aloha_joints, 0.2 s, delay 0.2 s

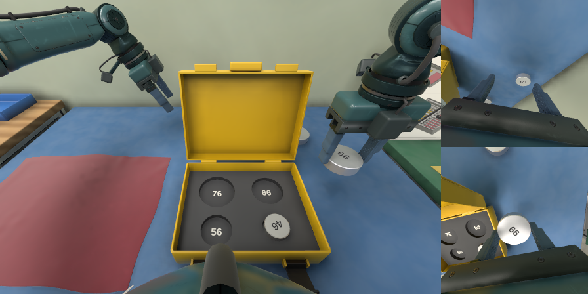R joints 120 60 -98 122 -69 97 -117, 356 -234 942, 1 -1 -100, 0 -100 1, 64. L joints 108 31 -105 62 126 -75 129, 602 153 930, 8 -43 -90, 98 21 -1, 80. Torso joints 249. Base. Head 0 42. Camera 113 0 1183, 74 0 -67, 0 -100 0
[1.880, 0.544, -1.841, 1.089, 2.205, -1.310, 2.255, 0.72, 2.090, 1.044, -1.715, 2.136, -1.206, 1.697, -2.050, 0.58, 0.249, 0.000, 0.000, 0.000, 0.000, 0.732]

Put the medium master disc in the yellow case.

[1.768, 0.252, -1.829, 0.684, 2.202, -1.316, 2.203, 0.72, 2.046, 0.754, -1.705, 2.146, -1.188, 1.546, -1.789, 0.49, 0.249, 0.000, 0.000, 0.000, 0.000, 0.731]
